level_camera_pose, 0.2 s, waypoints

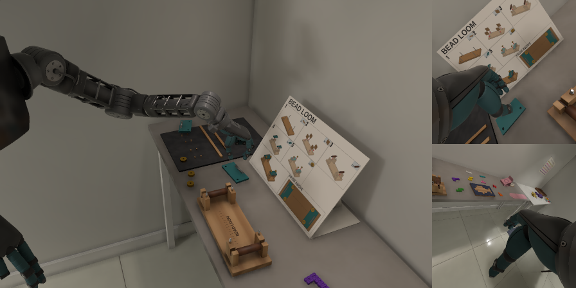R -366 568 433, 0 100 0, 85 0 -52, 96, tips 15 -12 123, 24 105 124, 6 106 125, -10 40 66. L 81 748 1036, -1 100 1, -99 -1 -17, 34, tips 15 -22 125, 25 -70 127, 6 -72 126, -10 -40 66. Base. Camera 866, 0 56 83, 100 0 0
R409642358500600500585500448096t500500500i500500500m500500500r500500500 L520687509499600501401499483034t500500500i500500500m500500500r500500500 B500500500

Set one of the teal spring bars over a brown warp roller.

R408642358i499500500 L520690511500600501403500477061t500514500i499484499m500486500
